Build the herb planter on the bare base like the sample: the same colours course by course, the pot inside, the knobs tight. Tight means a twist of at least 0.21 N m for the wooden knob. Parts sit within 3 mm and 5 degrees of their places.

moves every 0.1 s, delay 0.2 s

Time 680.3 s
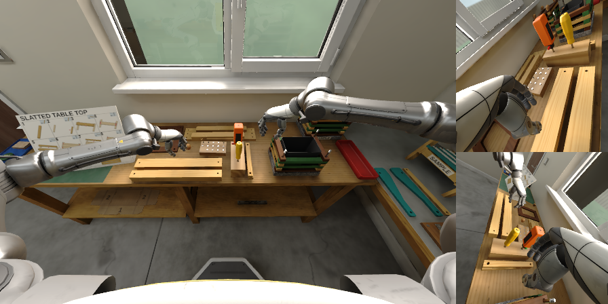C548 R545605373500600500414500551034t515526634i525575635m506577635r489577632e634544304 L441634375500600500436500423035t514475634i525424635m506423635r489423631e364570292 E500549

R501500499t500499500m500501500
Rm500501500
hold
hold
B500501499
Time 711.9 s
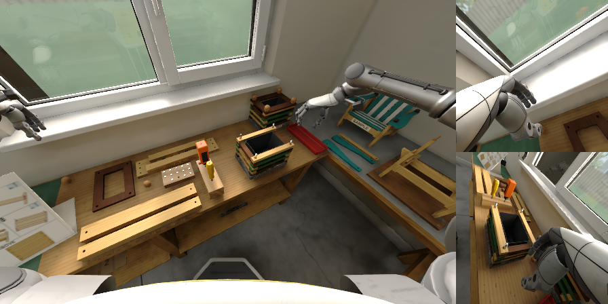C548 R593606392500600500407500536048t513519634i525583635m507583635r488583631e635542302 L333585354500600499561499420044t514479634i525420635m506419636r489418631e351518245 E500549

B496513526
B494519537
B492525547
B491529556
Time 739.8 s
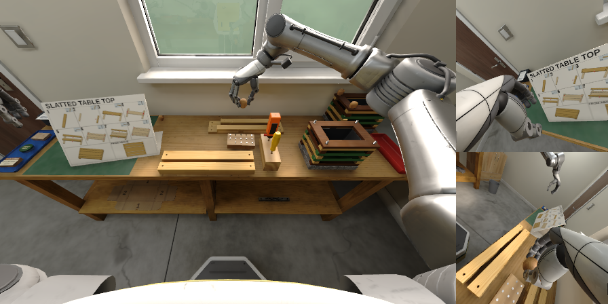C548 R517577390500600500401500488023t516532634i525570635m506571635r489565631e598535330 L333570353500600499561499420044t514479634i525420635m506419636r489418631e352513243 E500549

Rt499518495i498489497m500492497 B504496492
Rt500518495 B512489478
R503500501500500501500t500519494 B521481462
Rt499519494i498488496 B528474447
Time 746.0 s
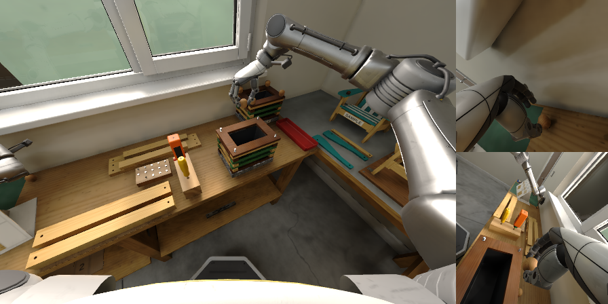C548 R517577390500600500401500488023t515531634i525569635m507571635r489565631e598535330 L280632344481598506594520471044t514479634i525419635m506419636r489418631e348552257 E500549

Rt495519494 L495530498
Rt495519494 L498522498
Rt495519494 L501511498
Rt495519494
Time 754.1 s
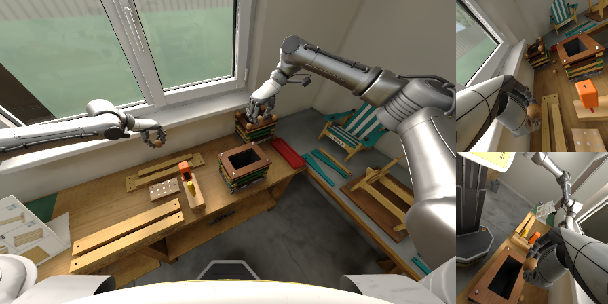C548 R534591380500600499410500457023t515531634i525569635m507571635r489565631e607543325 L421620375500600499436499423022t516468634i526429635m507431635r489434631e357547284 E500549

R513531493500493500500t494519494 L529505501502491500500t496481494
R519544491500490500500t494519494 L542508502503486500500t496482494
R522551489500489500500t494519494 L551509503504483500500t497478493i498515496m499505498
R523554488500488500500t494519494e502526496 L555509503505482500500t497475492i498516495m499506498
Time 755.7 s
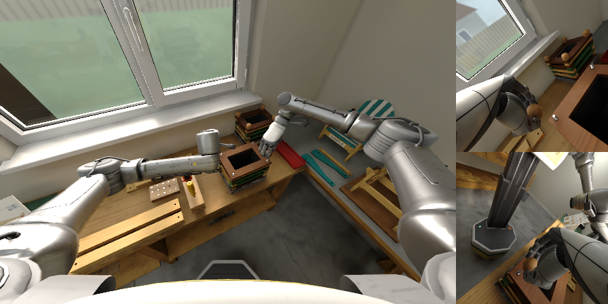C548 R551635372500600500429500429023t515531634i525569635m507571635r489565631e610566321 L487634381498598518509519402022t515468634i526429635m507431635r489435631e408597314 E500549

Rt494517495 Lt495486496i499511497m500503499
Rt494517495 Lt495487496i499510497
Rt494517494 L499499499500500500500t495486496
Rt494518494 Lt495486496
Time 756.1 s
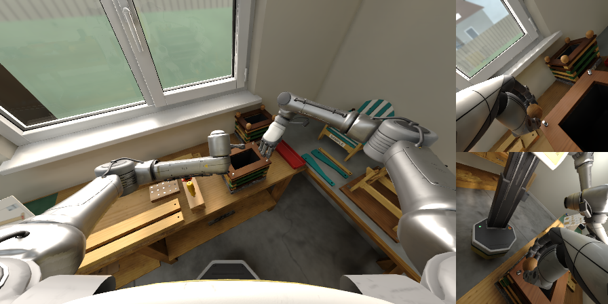C548 R551635372500600500429500429023t515530634i526569635m507571635r489565631e610566321 L493635381498598520515520403022t515469634i526430635m507431635r489435631e414600315 E500549

Rt494518494 Lt495484495i498510497
R498499499t495519494i498490497m500492497 Lt495484495
Rt495520494 Lt495484495
Rt495520494i498489497 Lt495483495i498511497
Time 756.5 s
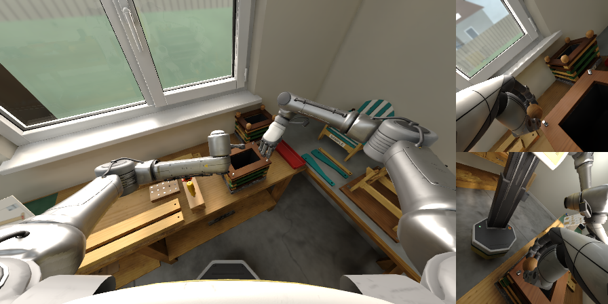C548 R551635372500600500429500429023t515531634i526569635m507571635r489565631e610566321 L493635381498598520515520403022t515469634i526430635m507431635r489435631e414600315 E500549

Rt495520494 Lt495483495
R499499498t495520494 Lt495483495
R499500498t495520494 L499500498t495483495
R501506498t495519494 L498506498t495483495
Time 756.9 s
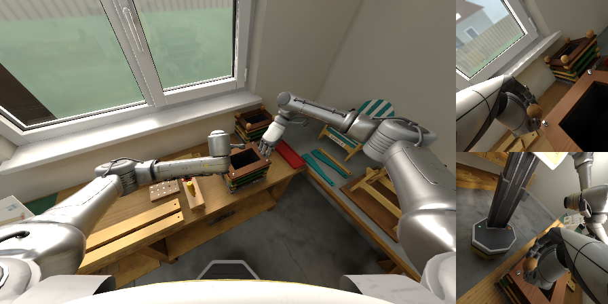C548 R551635373500600500429500429023t515531634i525569635m507571635r489565631e610566321 L493635381498598520515520403022t515469634i526430635m507431635r489435631e414600315 E500549

R502513499t495519494 L497514498t495483495
R502516499t495519494 L497517498t495483495
R501514499t495519494 L498515498t495484495
R501511498t495519494 L499511498t495484495e501502499
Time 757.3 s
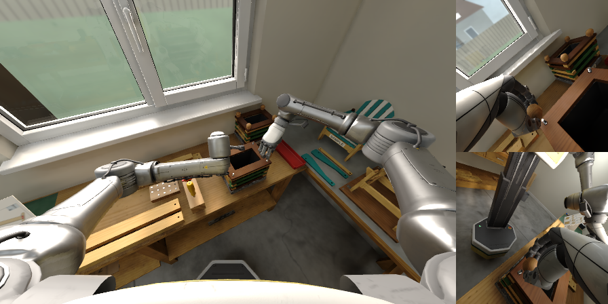C548 R551637372500600500429500429023t515531634i525569635m507571635r489565631e609567321 L492638381498598520515520403022t515469634i526429635m507431635r489435631e414601314 E500549

R500508498t495519494 L499508498t495484495
Rt495519494 L499505499t495483495
R499501499t495519494 Lt495483495
Rt495519494 Lt495483495
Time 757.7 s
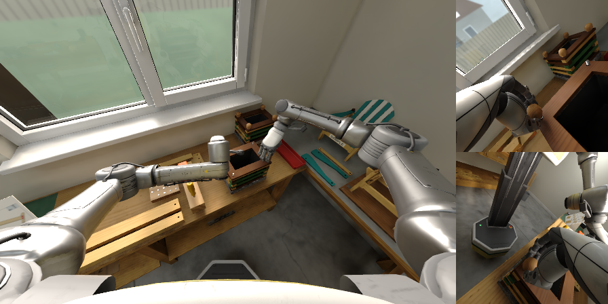C548 R551643372500600500429500429023t515531634i525569635m507571635r489565631e608570320 L492643381498598520515520403022t515469634i526429635m507431635r489435631e414603312 E500549

Rt495519494 Lt495483495
Rt495519494 Lt495484495
Rt495519494 Lt495484495
Rt495519494 Lt495484495
Rt495519494 L499499498t495483495
Rt495519494 Lt495483495
Rt495519494 Lt495483495
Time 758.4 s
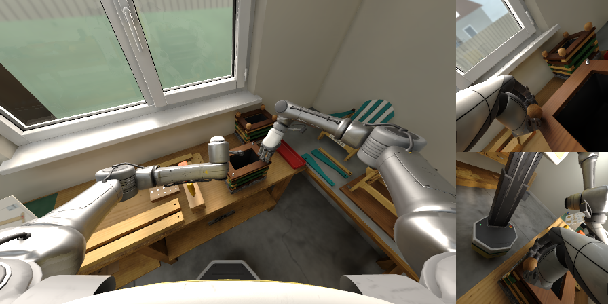C548 R551643372500600500429500429023t515531634i525569635m507571635r489565631e608571320 L492644381498598520515520403022t515469634i526429635m507431635r489435631e414603312 E500549

Rt495519494 Lt495484495i498512496
Rt495519494 Lt495484495
Rt495516496i499491497m500493498 L499500499t495486496i498511497
R499502499t495514496i499492497m500494498e495499503 L499502499t495487496i498510497m500502499
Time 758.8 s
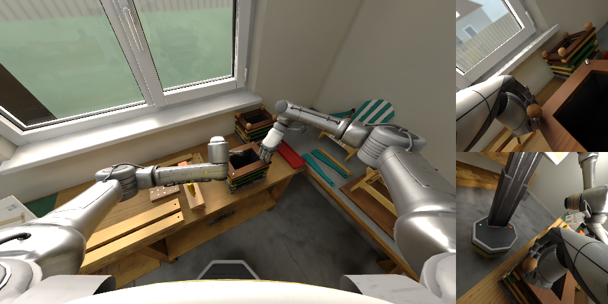C548 R551643372500600500429500429023t515531634i525569635m507571635r489565631e608571320 L492644381498598520515520403022t515469634i526429635m507431635r489435631e414603312 E500549

R499503499t495513497i499493498 L499503498t497492499i499506499m500501500
Rt496513496i499494498 Lt500499500i500501500m500501500
Rt496514496m499495498 Lt500501500i500501500m500499500r500499500
Rt496512497i499495499 Li500500499
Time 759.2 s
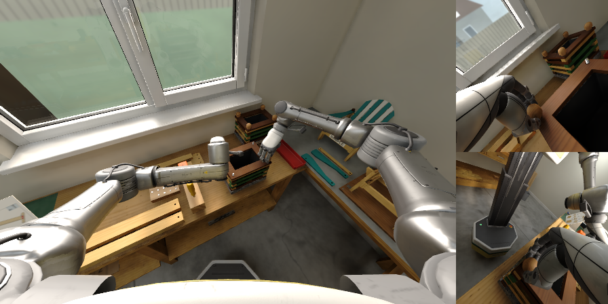C548 R551644373500600500429500429024t515530634i526569635m507570635r489565631e608570321 L492644381498598520515520403023t515469634i526428636m507431635r489435631e414603312 E500549

Rt496513497 Lt500502500m500499500r500498500
Rt496514496i499494498 Li500501499m500499500r500498500
Rt497516496i498492498 Lt499504500i500499500m500496500r500496500
Rt497517495m500494498 Li500499500
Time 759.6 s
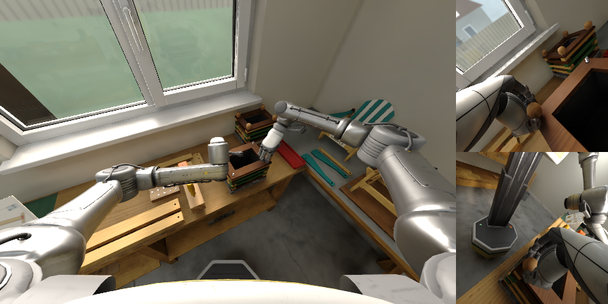C548 R551644373500600500429500429024t515530634i526569635m506570634r489565631e608570321 L491645381498598520515520403026t515470634i526426635m507429635r489434631e414603312 E500549

Rt497516496
Rt497516496 Lm500500499
Rt497516496 L499498500497500500500i499500499m500501500
Rt497516495 L500497502491500499500
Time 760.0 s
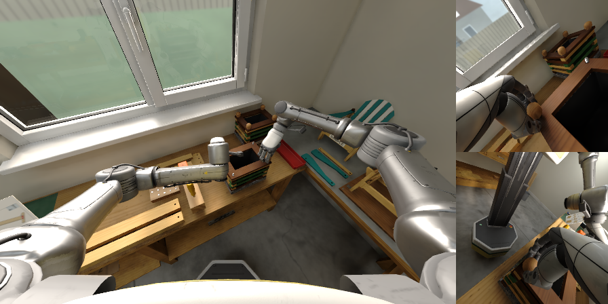C548 R551644373499600500429500429024t515530634i525569635m507570634r489565631e608570321 L492645381498598520515520403033t515474634i526424636m507425635r489430631e414603312 E500549

Rt497516495 L502496504487500498500i499501499
Rt497516495 L502495504487500498500i500501500
Rt497516496 L502496502490500498500m500498500r500497500
Rt497516496 L500497500i500500501r500494500
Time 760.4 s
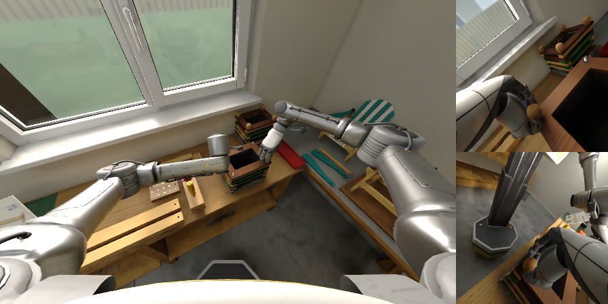C548 R551644373500600500429500429024t515530634i525569635m507570634r489565631e608570321 L492644382499600507515507401032t515474634i525424634m507426635r489430631e415601314 E500549

Rt496516496
Rt497516496m500495499
Rt497516496 Lt500497500i500502500m500504500r500505500
Rt497516495 Lt501495500i500505500m500505500r500505500
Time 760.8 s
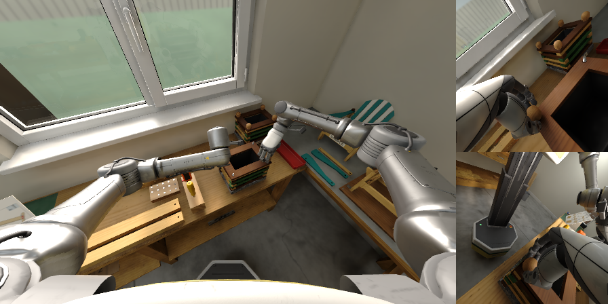C548 R551644373500600500429500429024t515530634i525569635m507570634r489565631e608570321 L493643382501600500515500401033t515474634i525424635m507424635r489424631e416600316 E500549

Rt496516495 Li500505500m500505500r500505500
Rt496516495 Lt500501500i500505500m499500500
Rt496516495 Lt500495499i499502499m499502499r500503500
Rt496516495 Lt501488497i499505498m500504498
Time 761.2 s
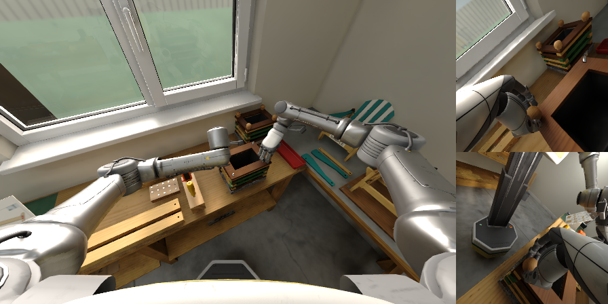C548 R551644373499600500429500429024t515530634i525569635m507571635r489565631e608570321 L493643382501600501515500401027t515472634i525429636m506427636r489430631e416600316 E500549

Rt496516495 Lt501488497
Rt496516495 Lt501489498i499505499m500505499r500502500
R499499498501505500500t496516495 L499499499500505500500t500489498
R499499498501516500500t496516495 L499499499500516500500t500489498i499506499e486490502
R499500499500530499500t496516495 L499499499500531500500t500489497
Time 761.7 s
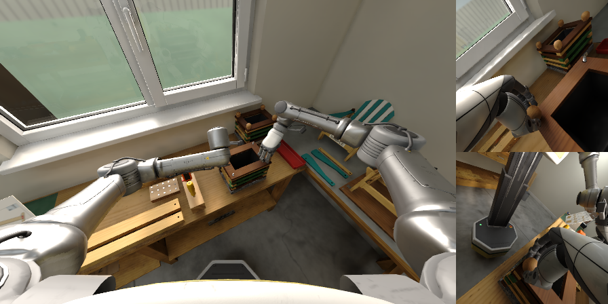C548 R551644373499600500429500429024t515530634i525569635m507571635r489565631e608570321 L493644382501600500515500401025t515470634i525429635m507428635r489433631e416600316 E500549

R499500499500545499500t496511498i499495499m500496499 L499499499500546500500t500488496i500507498
R500500499501554500500t496513497i499495498e540496469 L499499499500554500500t500486496m500505498e464465505
R500500499501556501500t496515496i499494498 L499499499500556499500t500484496i499508498
R501500499501554501500t497517495i499493497m500495498 L499499499500554499500t500485496
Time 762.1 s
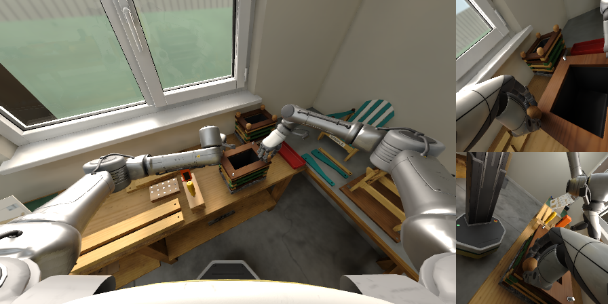C548 R551644373501600500408501461024t515530634i525569635m507570635r489565631e617570314 L493644382500600500476500403024t515469634i525429635m506429636r489434631e407594316 E500549

R500500499501549501500t497516495i499492498e523503474 L499499500500549499500t500485496
R499500498501544501500t497516496e514528472 L499499500500544499500t500485496
R499500498501542501500t497516496e506549469 L499499501500542499500t500485496
R499500498501543501500t497516496 L500499501500543500500t500485496e526488516
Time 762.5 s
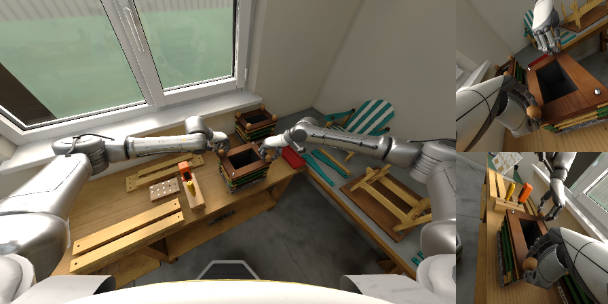C548 R552644373501600500409501541024t515530634i526569635m507571635r489565631e632571300 L493644382499600500413499451024t515469634i525429635m506429635r489434631e400571323 E500549

R499500498501545500500t497516495 L501498500500544500500t500485496e532513510
R499500499501549500500t496515495m500493498 L500498499499548500500t500485496
R499500499501554499500t497513496i499493497m500494498 L500498499499554499500t500486496i499507498
R499500499501550499500t498506499i499497499m500497499 L501498498499550499500t500494498i500504499m500502499
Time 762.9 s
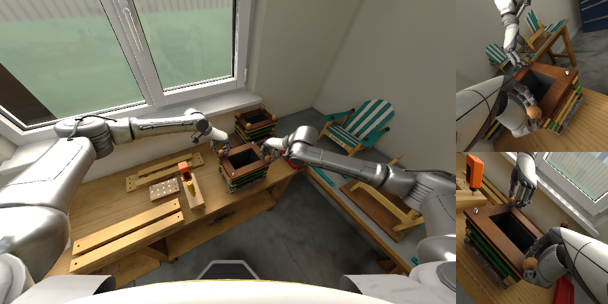C548 R551644373500600500449500586023t515531634i526569635m507571635r489565631e629591291 L492644382499600501400499510024t515469634i525429635m506429635r489434631e410571328 E500549

R499499499501540499500t500500501i500501500m500501500 L502498498499540500500t500501500i500501500m500501500
R499499498501516499500t500499500r500501500 L501498498500516501500i500499500m500499500r500499500
R500499498500491499500i500501500m500501500 L501498497500491501500t500501500e495498500
R500499498500467499500t500500499i500501500m500501500r500502500 L499498497500468501500i500499500m500498500r500498500
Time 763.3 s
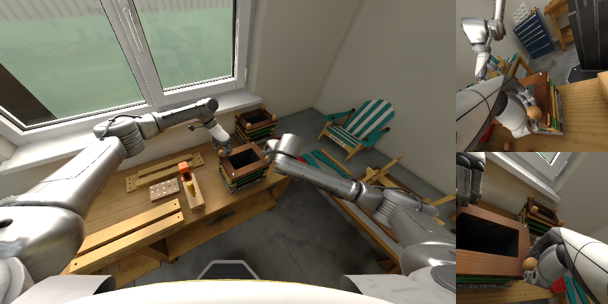C548 R551645372499600501504500600025t515529634i526569635m507572635r489565631e619603290 L492644382501600500422501563025t515470634i525429635m506429635r489434631e426572332 E500549

R500499498500452499500t500499500i500502500m500502500r500503500 L498498498500452500500t500501500i500498500m500498500r500497500
R501498499500448499500t499497500i500503500m500503500r500504500 L498499498500447499500t500501500i500497500m500497500r500497500
R501498500500451500500 L499499498500450499500e459491487
R500498500500454501500e512447523 L500500498500455499500t500501500r500498500e470495488
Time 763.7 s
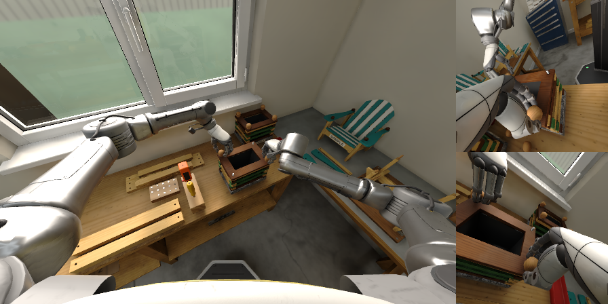C548 R551645372501600500461500592029t515528634i526572635m507574635r489568631e629591290 L492644382499600500403499523030t515473634i525427635m506427635r489431631e409571328 E500549

R501499500500455501500i500502500r500504500 L501500498501456499500t500501500r500495500e478521483
R502498501500456500500i499502500m500499500r500506500 L501500497501456498500r500494500e485549475
R501498501500454500500 L500499498501453499500
R499496500499450500500r500503500 L499499499501449499500
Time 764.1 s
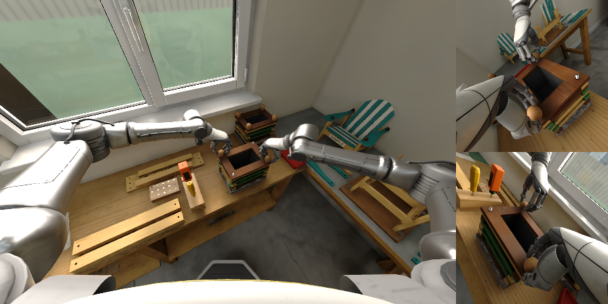C548 R551645372501600501413500549033t515526634i526575635m507576635r489572631e631572300 L493644382499600499408499460033t515474634i525425635m506425635r489427631e399577321 E500549

R498496499499446500500t500503500i500498500m499498500r500497500 L500500499501446500500t500498500i500503500m500502500r500503500
R498497499499443500500t501505500i500496500m499496500r500495500 L500500499501443500500t501495500i500505500m500505500r500505500
R499498499499444500500i500496500m500496500r500495500 L500499499501445500500i500505500m500505500r500505500
R498498499499454500500t500501500i500496500m500496500r500497500e457501532 L500499499501454500500t501496500i500504500m500504500r500504500
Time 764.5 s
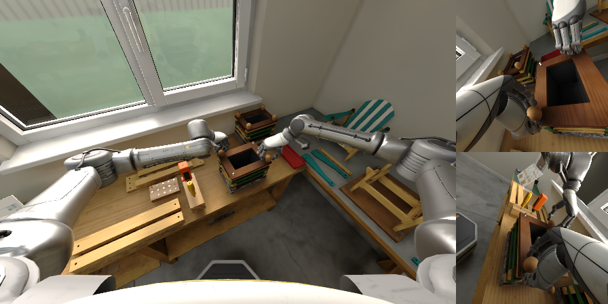C548 R552645373501600501400501491033t515526634i525575635m507575635r489575631e624570309 L493644382500600499448499414032t515474634i525425635m506425635r489424631e402592315 E500549

R498498498499470500500t500503500i500499500m501500500r500497500 L500500498501471501500t500495499i499502499m500501499r500505500
R499498498499496499500t501510498i499496499m500499499 L499499498501496502500t501488497i499505498m500502498
R499498498499521499500t501515496i499494498m500498499 L499499498501521502500t502482495i499508497m500504498
R499499498500542500500t501512497i499495499 L499499499501541501500t501484496e466477503
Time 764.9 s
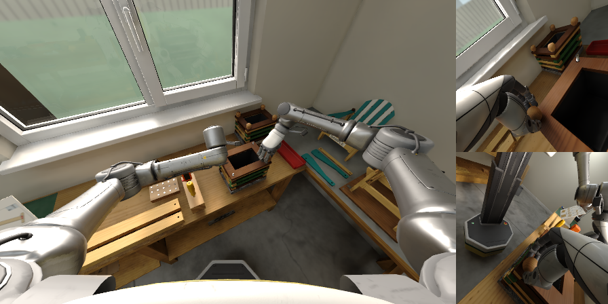C549 R551644372499600501425500433027t515529634i525572635m507572635r489569631e611570319 L493643382501600500509500400026t515471634i525429635m506428635r489432631e416603313 E500549

R499498498500553500500t501513496i499494498m500497499 L499499499500553500500t501484496i499509498m500505499r500501500
R500498498500556500500t501514496i499493498m500496499e538492469 L499498499500556499500t501484496
R500499499501555500500t501515496 L499499499500555499500t501484496
R499499498501552501500t501515496e525501473 L499499499500552499500t501484495
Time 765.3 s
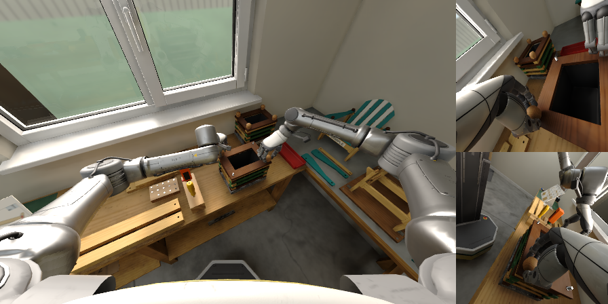C548 R552645373501600500403501477025t515531634i525571635m507572635r489568631e621570311 L493644382499600500461500408024t515470634i525430635m506429635r489433631e405595314 E500549

R498498497501549502500t501515496i499490498m500494498r500498500e516530468 L499499500499549499500t501484495
R498499498501547502500t501515496e506552466 L499499501499547500500t501485495e516463523
R498499498502548501500t501515496i499491498 L499499501500547500500t501484495
R498498498502549500500t501516495 L500498500500549499500t501484496
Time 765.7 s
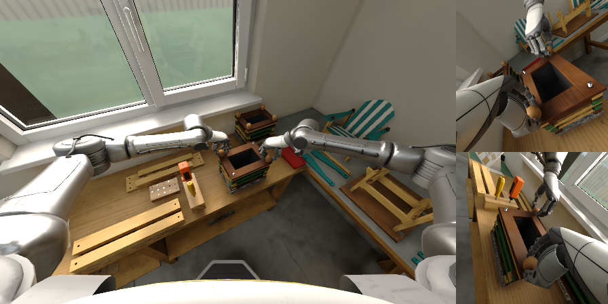C548 R552645373501600499412502547024t515531634i525571635m507572635r489568631e632572300 L493644382499600500409500458024t515469634i525429635m506429635r489434631e400576321 E500549

R498498499501553500500t501515495 L500498500500553499500t501485496
R498498499501555500500t501511497i499493498m500495498 L500498499499555500500t500488497i499507498m500504499
R498498499501548500500t500504499i500498499m500498499 L501498499499548500500t500496499i499503499m500501499
R499498499501534500500t500500501i500501500m500501500 L502498498499534500500t500501500i499500500m500500499
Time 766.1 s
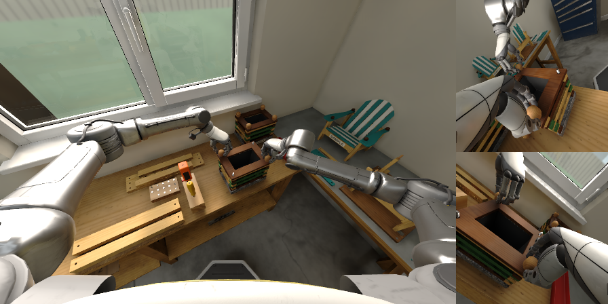C548 R552645372500600499462501592024t516532634i526571635m507572635r489566631e628593290 L492644382500600501403500524024t515469634i526429635m506429635r489434631e411572328 E500549

R499498499501509499500t500499500r500501500 L501498498500509500500i500499500m500499500r500499500e517496504
R499498499501484499500i500501500m500501500r500502500 L500498498500484501500t500500499r500498500
R499498499500461499500t500500499i500501500m500501500r500502500 L499498498500462501500i500499500m500498501r500498500
R499498498500449499500t500498499i500503500m500503500r500504500e533454504 L499499498500449500500t500501500i500497500m500497500r500497500
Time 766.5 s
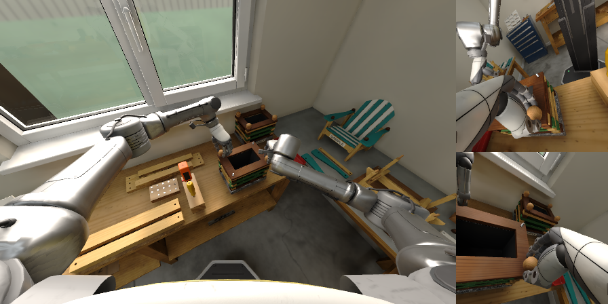C548 R551645372499600501504499600027t515529634i526572635m507573635r489567631e620603289 L492644382501600500422500562028t515472634i525428635m506428635r489433631e424571331 E500549

R500498499500446500500i500503500 L499499498501446499500t500501500m500497500
R501498500500449501500t500498500m500501500 L499499498501449499500t500501500r500498500
R501499500500452501500r500503500 L500499498500452498500i500499500r500497500e471517481
R501498500500452501500t500499501i499500500r500505500 L502500497500453498500r500494500e483550472
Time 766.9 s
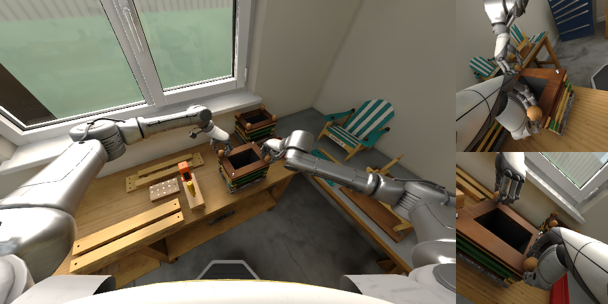C548 R551645372501600500447501585031t515528633i526575635m507576635r489570631e630589291 L492644382499600500400499508031t515473634i526426635m506425635r489430631e408571327 E500549

R501498500500451500500e487471531 L501500497501451499500t500501501e496568467
R500497501500448500500t500499500 L499499499501447499500i499500500
R498497499499445501500t500502500i500498500m500498500r500498500 L499499500501443500500t500500501i499502500m500502500r500503500
R497496499499442501500t501505500i500495500m500495500r500495500 L500500500501441500500t501496500i499505500m500505500r500505500
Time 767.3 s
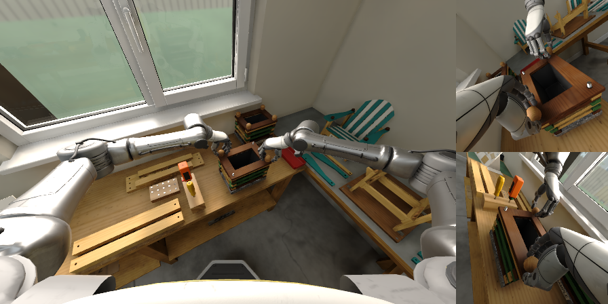C548 R552645372501600501403501524033t515526634i525575635m507576635r489576631e628571304 L493644382500600499422499437033t515474634i526425635m506425635r489424631e401591315 E500549

R498497499499442500500i500495500m500495500r500495500 L500500500501442500500t501494500i500505500m500505500r500505500
R498497499499451500500t501504500i500495500m500495500r500496500 L500499499501452501500t501494500i500505500m500505500r500503500
R498498498498465499500t500505499i499498499m500499499r500496500 L499499498501465501500t500494498i500502499m500501499r500504500
R499498498499480499500t501511497i499494498m500499499 L499499498501480502500t501487496i499505498m500503498
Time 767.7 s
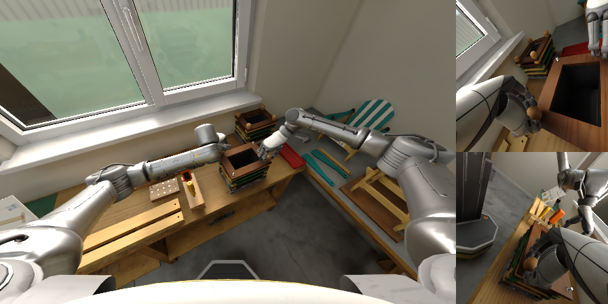C548 R552645373499600502414500449026t515529634i525572636m506572636r489571631e613573316 L493644382502600499490499400027t515472635i525429636m506428636r489429631e416607310 E500549

R499498498t501517495i499491497m500498498 L499499498t502482495i499507498m500504498
Rt501516495 Lt501484496i499508498m500505498
Rt501516496i499490498m500495499r500498500 Lt501484496i499509498m500506498r500501500
R498498498500502499500t501516495e497497503 L499498499500502500500t501484495
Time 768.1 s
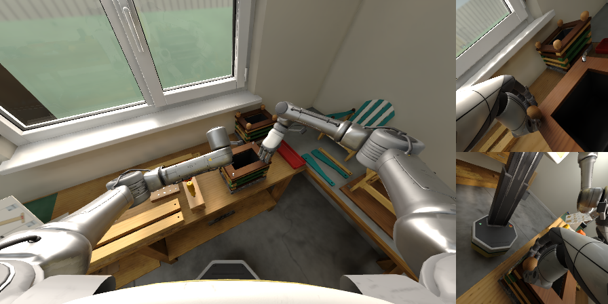C548 R552645372499600501429500429024t515531634i525571635m506571635r489568631e608573319 L493644381501600500515500401025t515470634i525429635m506428635r489433631e421609309 E500549

R498498498500511500500t501516495i499490497 L499498499500511500500t501484495
R499498498500524500500t501517495 L499498499500524500500t501484495e476487503
R499499498500540500500t501517495m500497499 L499498499500540500500t501484495
R499499498500552500500t501517496 L499498499500551499500t501484496
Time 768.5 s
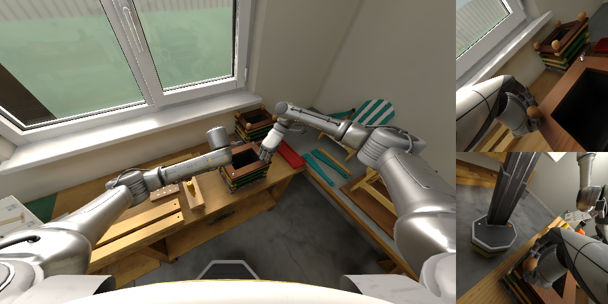C548 R551645372500600501422500437023t515531634i525570635m506570635r489566631e612572317 L493644381500600500505500400024t515469634i525430635m506428635r489434631e417607310 E500549

R500499498501556500500t501517496e539496468 L498498499500556499500t501484496
R500499498501555501500t501517495 L498498499500555499500t501484496i499507498
R499499498501553501500t501516495 L499498500500553499500t501484496
R498499497501551502500t501516495e517527468 L499498500500551499500t501484496
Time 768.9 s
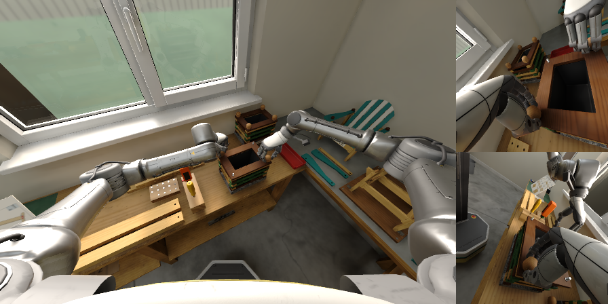C548 R552645373502600500400502501023t515531634i525571635m506570635r489566631e627570306 L493644382499600500439499421023t515469634i525430635m506429635r489434631e402593314 E500549

R497499497501550502500t500515495e506554464 L498498501500550499500t501484496
R498499498501551502500t501516495 L499498501499550499500t501484496
R498499498501552501500t501516495 L499498501499551499500t501485496
R497499498502556500500t500515495m500496498 L500498500500555499500t501485496
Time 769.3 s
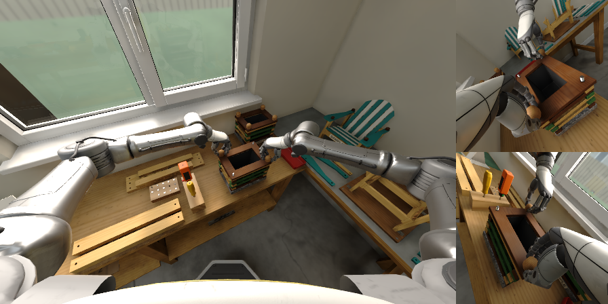C548 R552645373501600499420501560023t515531634i525571635m506570635r489566631e632579296 L492644382499600501404499472023t515469634i525430635m506429635r489434631e401580321 E500549

R497499499502556500500t500511497i499493498m500497499 L501497500500556499500t500489497i499505498m500504499
R498498499501547500500t500503500i500498500m500499500 L501497499499548500500t500497500i500502500m500501500
R498498499501532500500t500499500i500501500m500501500 L502497499499532500500t500501500i500499500m500499500
R498498499501506499500m500501500r500501500 L502497499500506500500r500499500
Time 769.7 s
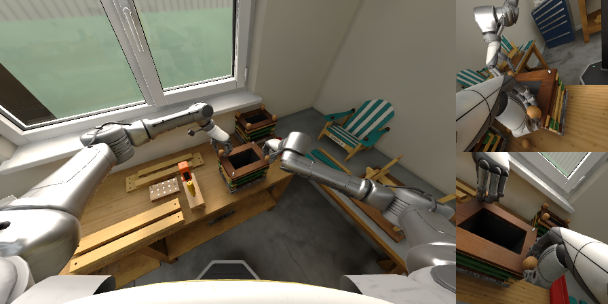C548 R552645373500600500482500598023t515531634i525571635m506571635r489566631e623601289 L492644382500600501410500544023t515469634i525430635m506428635r489434631e418575329 E500549

R498498498500481499500i500501500m500501500r500502500 L501498498500481500500t500500499m500499500r500498500e482501496
R499498498500460499500t500500499i500502500m500501500r500502500 L498499498500460501500t500499500i500499500m500498500r500498500
R500499498500448500500t500498500i500504500m500504500r500504500 L497499498500448500500t500501500i500497500m500496500r500496500
R500499499500445500500i500503500 L498499498500445499500i500497500m500498500
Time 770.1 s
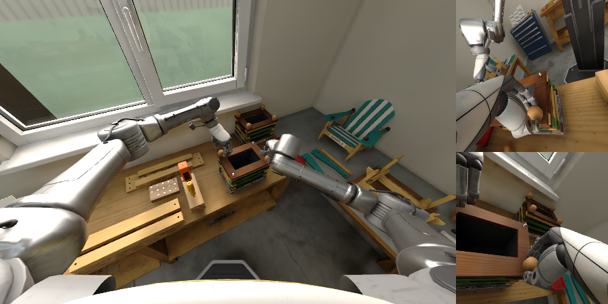C548 R551645372500600500490500599027t515529634i526573635m506573635r489567631e623601288 L493644382500600500414500551029t515473634i525428635m506427635r489432631e418575329 E500549

R500498500500447501500t500498500i500501500 L499500497500447499500t500502500e461508481
R501498500500449501500t500498500r500504500 L501500497500449499500r500496500e475533474
R502498501500449501500i499500500r500506500 L501500498501449498500r500495500e488552469
R501497501500448500500 L500500498501447498500
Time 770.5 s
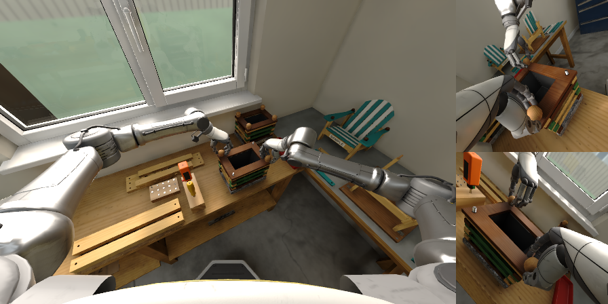C548 R551645372501600500430501572032t515527634i526576635m506576635r489570631e631586293 L492644382498600500401498487032t515474634i525425635m506425635r489429631e404576324 E500549

R499496500499446500500 L500499499501445499500m500499500
R497497499499443501500t500502500i500497500m500497500r500495500 L500499499501443500500t501496500i500503500m500503500r500504500
R497497499499441501500t501504500i500496500m500495500r500495500 L500499499501441500500t501494500i500505500m500505500r500505500
R498498498499446500500i500496500m500495500r500495500 L500500499501446501500t501494500i500505500r500505500
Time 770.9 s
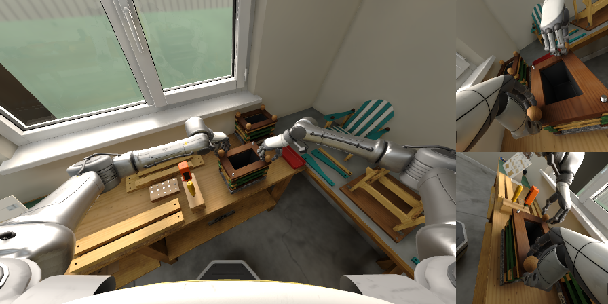C548 R552645373502600501400502508034t515526634i525575635m506576635r489576631e627573305 L493644382500600499435499424033t514474634i525425635m506425635r489424631e403596313 E500549

R498497499499457500500t501503500i500496500m500495500r500497500 L500500499501456501500t500497499i500501500m501500500r500505500
R498498499499476499500i500499500m500500499r500496500 L499500498501476501500t501491498i499503499m500501499
R499498498499501499500t501509498i500496499m500499499 L499499498501501501500t501484495i499506498m500503498
R499499498499526499500t501515496i499493498m500498499 L499499499501526501500t501485496
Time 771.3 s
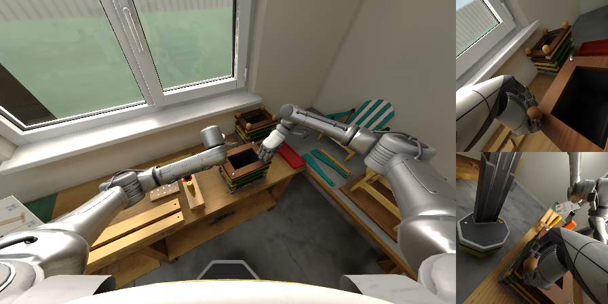C548 R551645373499600501424500436026t515529634i525571636m506570636r489570631e610574318 L493644382502600500507500400027t515472635i525429636m507428635r489431631e420610308 E500549

R499499498500545500500t501516496i499492498m500497499e533501476 L499499499500545501500t501485496i499507498m500504499e461475507
R499499497500555500500t501516496i499491498m500495499r500499500 L499498499500555501500t501484496i499507498m500504499
R500499498500557500500t501516496r500498500 L498498500500557500500t501485496
R500500498500556501500t501516496 L498498500500556499500t501485496
